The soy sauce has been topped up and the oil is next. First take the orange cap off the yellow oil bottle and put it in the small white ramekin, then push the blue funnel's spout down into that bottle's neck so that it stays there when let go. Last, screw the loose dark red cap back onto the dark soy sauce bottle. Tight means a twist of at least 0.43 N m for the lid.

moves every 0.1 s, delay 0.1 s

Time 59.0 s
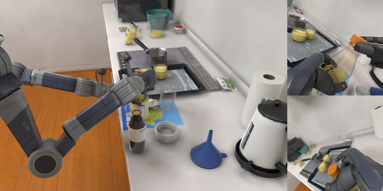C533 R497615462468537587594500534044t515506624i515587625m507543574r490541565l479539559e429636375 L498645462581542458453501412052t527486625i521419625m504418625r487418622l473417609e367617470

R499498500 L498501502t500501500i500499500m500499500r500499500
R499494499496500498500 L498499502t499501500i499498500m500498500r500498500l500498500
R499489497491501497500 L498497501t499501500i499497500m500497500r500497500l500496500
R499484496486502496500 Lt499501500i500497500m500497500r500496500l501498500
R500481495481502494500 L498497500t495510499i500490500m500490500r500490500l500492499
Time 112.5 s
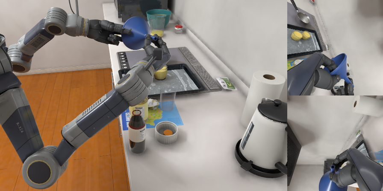C533 R508570439478461589584538538008t516533624i524556626m506557625r490543556l478542551e436625358 L488569452590507457462463415000t516461624i524449625m509449624r490460560l479460555e376603476

Rt501514496i498491497m500495498 Lt501476489r500499497l500499498
Rt500505499i499497499m500498499
Rt500499500i500501500m500501500
Rt500498500i500502500m500502500 Lm496512493r500499499l500499499
Rt500497500i500503500m500504500
Rt500496500i500504500m500504500
Rt500489499i500514499m500512500r500498504l501498502 Li497510496r499499499
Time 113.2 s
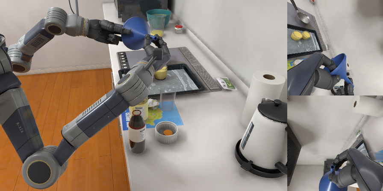C533 R508570439478461589584539537015t516529625i524559626m506560625r490543556l478542551e436625358 L488569452590507457462463415000t516461624i524449625m509449624r490458557l478459551e376603476

Rt499489499i499515499m500513500l501498503
Rt499493500r500498507l500498506
Ri500504500l500499505
Ri500501500m500502500r500500504
Rr500500502l500500502
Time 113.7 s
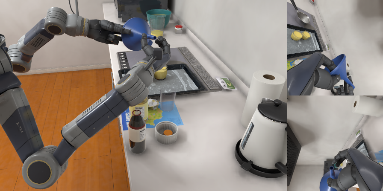C533 R508570439478461589584539537040t515519624i524574625m506573625r490540563l478539557e436625358 L488569452590506457462463415000t516461623i523448625m509449624r489458556l478458551e376603476

Rr500500502l500500502
Rr500500502
Lt500477490r500499499
hold
R499499499
hold
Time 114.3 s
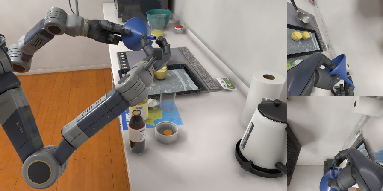C533 R508570439478461589584539537041t515519625i524575625m506574625r490540566l478539560e436625358 L488569452590507457462463415000t516461624i523448625m509449624r490457556l478458551e376603476

R499499498t500498500i500503500m500503500
R501499491
R505500481t500498500 L498499500501500500500
R509502472497500498500 L498500501506502501500e499496507
R512503468494500496500t500496500i500503500m500504500 L497502501512503502500
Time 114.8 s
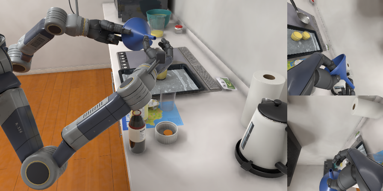C533 R511571431478463590585538537045t515517625i524577625m507577625r490540566l478539560e436624356 L488569452589509456461466414000t516461624i523448625m509449624r490457556l478458551e375603477

R511504476487501492500t500492500i500507500m500507500 L497503502518505503500
R508504487481502488500e514485493 L496504503522506504500
R506504494478502486500e515486497 L496504504524506504500
R504504499478501486500 L496503504525507504500
R503503500478501486500 L496503503525507504500
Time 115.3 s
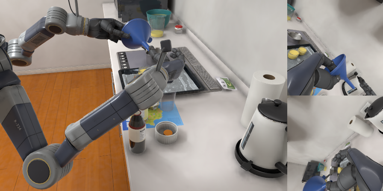C533 R516575424476500597593529523060t515509625i524584625m507584625r490540566l478539560e443616352 L487572454583534456453500412000t516461624i523448625m509449624r490457556l478458551e374599484

R503503499478502486500 L496504501525507504500t499477490i498510496m496513493
R503504499478502486500 L497504501525507503500e498487513
R503504500478502487500 L497505501525507504500e498486513
R502504501478502487500 L496504502525506504500e499487510
R502504502478502486500 L496505502524506504500e499487509
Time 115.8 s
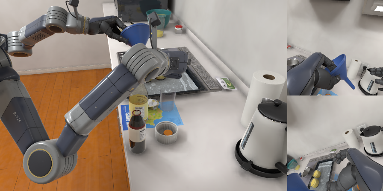C533 R519580424485546588599511511060t515509625i524584625m507584625r490540566l478539560e448605347 L486576455574559469441536428000t516461624i523448625m509449625r490457556l478458551e373592491

R502503501482501489500 L496504501524507504500
R500502500487501492500 L497505501524507504500i498508496m496513492
R499501500493500495500 L497505501525506504500
L496505501525506504500
R499499500500500500500 L496505500524507504500
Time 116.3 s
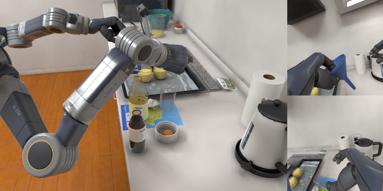C533 R521582424493565576600499509060t515509625i524584625m507584625r490540566l478539560e450600345 L485580457567574490431556455000t516461624i523448625m508449625r490457556l478458551e372587494

L496505500524507504500e499486506
L497505500520505503500e500487504
L497503500514504502500e500490503
L497501500508502501500
hold
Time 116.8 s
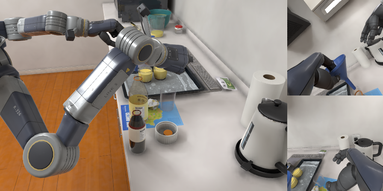C533 R521582424493564576600500509060t515509625i524584625m507584625r490540566l478539560e450600345 L484583458562578512424563485000t516461624i523448625m508449625r490457556l478458551e372580497

hold
L500503499501500500500
L502506499503500500500
L502509498503500500500
L501512498503500500500
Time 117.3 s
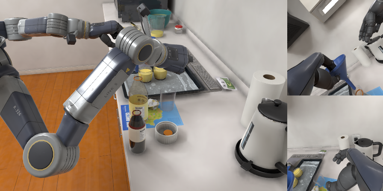C533 R521582424493564576600500509060t515509625i524584625m507584625r490540566l478539560e450600345 L485586458562577515424563488000t516461624i523448625m508449625r490457556l478458551e373581496

L500513499
L499513500
L498516500
L498518500e498509499
L498519499e498508499
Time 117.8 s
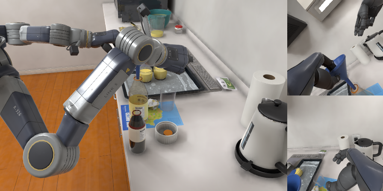C533 R521582424493564576600500509060t515509625i524584625m507584625r490540566l478539560e450600345 L485595458562577516423563489000t516461624i523448625m508449625r490457556l478458551e372585495

L498517500
L498513500
L499509500
L499506499t499478490m497514491
L498504499
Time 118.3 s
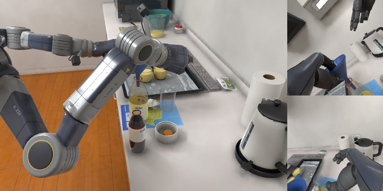C533 R521582424493564576600500509060t515509625i524584625m507584625r490540566l478539560e450600345 L485602458562577516424563489000t515461624i523448625m507449625r490457556l478458551e371589495

hold
Lm499512493
hold
Lt499478490i499509496m500510494
Lm503506497
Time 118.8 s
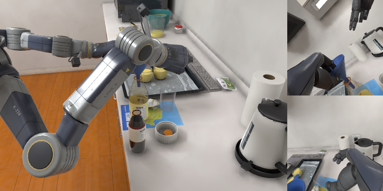C533 R521582424493564576600500509060t515509625i524584625m507584625r490540566l478539560e450600345 L485602458562577516424564489000t515461624i523448625m502449624r490457556l478458551e371590495

hold
Li498508497m502509495
Li498507498m500513493
hold
hold
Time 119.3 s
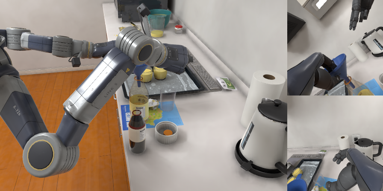C533 R521582424493564576600500509060t515509625i524584625m507584625r490540566l478539560e450600345 L485602458562577516424564489000t515461623i524448625m503448625r490457556l478458551e371590495

Li498508496m502510494
hold
Rt500496500i500505501m500503500r500499503
Rt500489500i499513501m499509501r499500521l501498510 Lt498478491m499513493
Rt500483499i498517500m498516501r497520547l500505533
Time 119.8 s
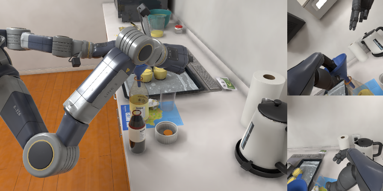C533 R521582424493564576600500509069t515505625i524591626m506588625r490539573l479538562e450600345 L485602458562577516424563489000t515461623i524448625m506448625r490457556l478458551e371590495

Rt500483498i497515498m498518500r497550551l496534547
Ri498508498m498513499r498562532l491562532
Rr500542509
Rr501520498l498529495
Rr500509498l500512494
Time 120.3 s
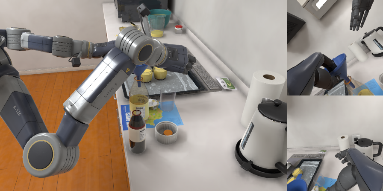C533 R521582424493564576600500509096t515488623i521604625m504606625r488601623l471597606e450600345 L485602458562577516424563489000t515461624i524448625m506448625r490457556l478458551e371590495

Rl501507496
Rl500504498
Lt498485494i498505498m499509495
Lt500496499i500501500m500502499
Lt500501500i500499500m500499500
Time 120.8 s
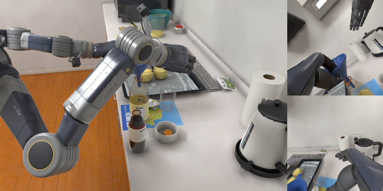C533 R521582424493564576600500509096t515488623i521604625m504606625r487607622l472604602e450600345 L485602458562577516424563489000t515461624i524448625m505448625r490457556l478458551e371590495

Lt500502500i500498500m501498500
Lt499503500i500497500m500497500
Lt500505500i500494500m500493500r500501501l500500501
Lt500513500i500486500m500485500r500502504
Lt500510500i500487500l501502505
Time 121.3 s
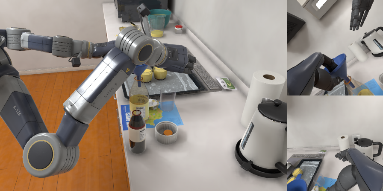C533 R521582424493564576600500509096t515488623i521604625m504606625r487607622l472604602e450600345 L485602458562577516424563489014t515469624i524440625m506439625r490458557l478458552e371590495

Lt500507500r500501507l501501503
Ll500501502
Li499499500r500500504l501502503
Lr500500502
Lr500500502
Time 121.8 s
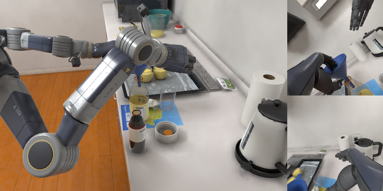C533 R521582424493564576600500509096t515488623i521604625m504606625r487607622l472604602e450600345 L485602458562577516424563489030t515476624i524431625m506431625r490459564l479461557e371590495

Ll500500501
Ll500499501
hold
Ll500499501
hold
L497497499t500505500i500495500m500495500
L493492498
R495501501499501500500 L488487498
R486506504498504500500 L483482497
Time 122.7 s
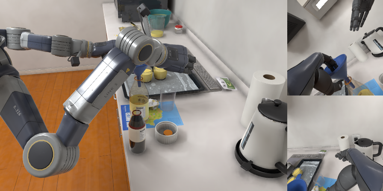C533 R521582424493564576600500509096t515488623i521604625m504606625r487607622l472604602e450600345 L484601457562577516424563489037t515479624i523427625m506427625r490459566l478461559e371589495

R476512508497507500500e492515502 L478479499497499499500t500505500i500495500m500495500e495493510
R467518512495511501500e491529513 L473480505490496499500t500510500i500490500m500490500
R461523515494513501500e492534522 L469485513484493499500
R459524517494514501500 L468491519480491499500
R460525517494514501500 L468496522477490499500m500498500
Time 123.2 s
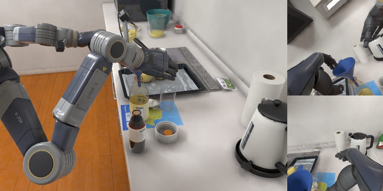C533 R506592430507570571599501490096t515488623i521604625m504606625r487607622l472604602e445614351 L470591460562578507426562472057t515489624i523417625m506417625r490459566l478461559e363591503

R462526517495513500500 L469496523476489499500
R466526519498512500500 L469497522476489499500e478521507
R476526521503510499500 L469497522475489498500e477520506
R485526523506508497500 L469497523475489498500e477521504
R493525524509506496500 L468498522476490499500e477521502
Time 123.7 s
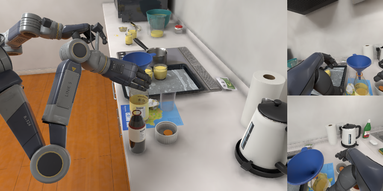C533 R490605439522572566595500469096t515488623i521604625m504606625r487607622l472604602e440623358 L455589471565574487437544437059t515490624i523416625m506416625r490459566l478461559e352601507

R497524523511506496500 L468498522476490499500e478520500
R498526520510510496500 L469498522476489499500e478520499
R498526517508514496500 L470498521478490499500e480517497
R497523512504518497500 L475498517482492499500e484513497
R496520507502519499500 L483498512487494499500
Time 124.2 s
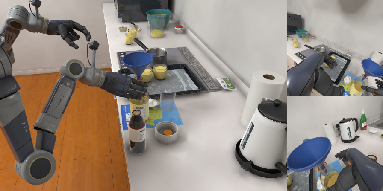C533 R489621452542557571586500449096t515488623i521604625m504606625r487607622l472604602e420638372 L437587483573560468454508412059t515490624i523416625m506416625r490459566l478461559e338614506

R497516503501516499500 L492499505
R498511501500512499500
L499500498500500500500
hold
R499499499500500500500
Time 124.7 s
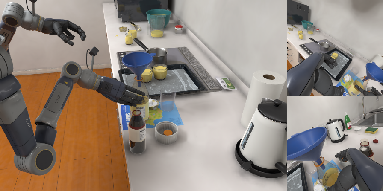C533 R489627454557556560573500432096t515488623i521604625m504606625r487607622l472604602e419640378 L434587485574557465458500409059t515490624i523416625m506416625r490459566l478461559e337615505

hold
hold
L499499500
hold
R499500498
hold
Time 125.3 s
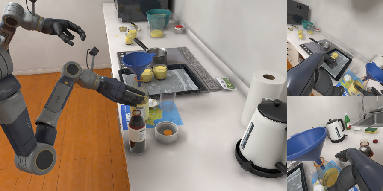C533 R489627453557556560573500432096t515488623i521604625m504606625r487607622l472604602e419640378 L434587485574557465458500409059t515490624i523416625m506416625r490459566l478461559e337615505

hold
hold
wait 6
R502503502t500505501i500496500m500494500r500495500l500497502
R505508505
R507512507t500506502i500501500m500499500r500496500l500497502e508498500
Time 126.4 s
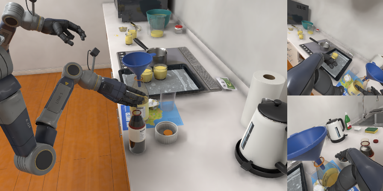C533 R490629454557556560573500432093t515492624i521598626m504602625r487602622l472602604e419640378 L434587485574557465458501409059t515490624i523416625m506416625r490459566l478461559e337615505

R508514509t500501500m500499500e510498500
R509515510t500501500i501505498r500499500
R509514509
R507511508
R505508505t500499500
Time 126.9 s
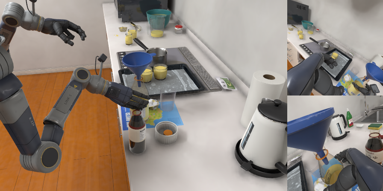C533 R495637460557556560573500432091t515494624i521599626m504601625r487601622l472600605e423639379 L434587485574557465458500409059t515490624i523416625m506416625r490459566l478461559e337615505

R502504502i500503499
hold
Ri500504498
Ri500505497
Ri500505497
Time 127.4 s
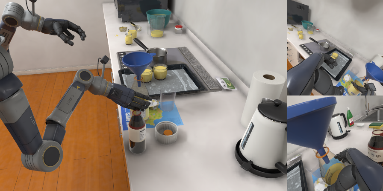C533 R496638460557556560573500432092t515493624i521599626m504601625r487601622l472600605e424639380 L434587485574557465458501409059t515490624i523416625m506416625r490459566l478461559e337615505

Ri500506496
Ri500506496
Ri500501498
Ri500497501
hold
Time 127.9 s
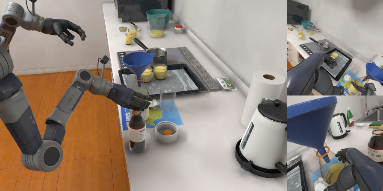C533 R496638461557556560573500432095t515493624i521604623m504601625r487601622l472600605e424639380 L434587485574557465458500409059t515490624i523416625m506416625r490459566l478461559e337615505

Rt500503500i500493502m500498500r500499500l500499501
Rt500507500i500491501m500494500r500495500l501496502
hold
Rt500506500i500495500m500494500r500495500
Rt500507500i500495500m500495500r500495500l500496502
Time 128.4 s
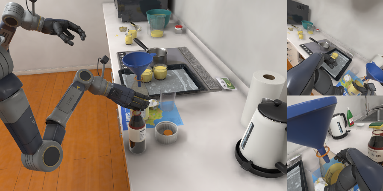C533 R496638460557556560573500432079t515500624i521593625m504595625r487596622l473596606e424639380 L434587485574557465458500409059t515490624i523416625m506416625r490459566l478461559e337615505

Rt500507500i500495500m500495500r500495500l500496502
Rt500502500i500499500m500495500r500495500l500496502
Rt500504500i500498500m500499500r500493500l500494502
Rt500518500i500491500m500497500
Rt501531498i499484500m500493500r500497500
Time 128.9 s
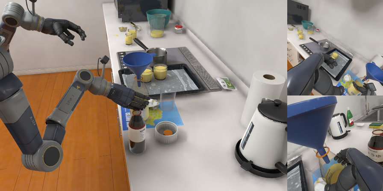C533 R496638460557556560573500432072t515504624i521590625m504591625r487589622l472588609e424639380 L434587485574557465458500409059t515490624i523416625m506416625r490459566l478461559e337615505

Rt502538495i499481500m500490500r500496500
Ri499481499r500495500
Rt501535494i500479499m501489499r501494500l500498500
Ri500478499m501489499r501494500
Rr501494500
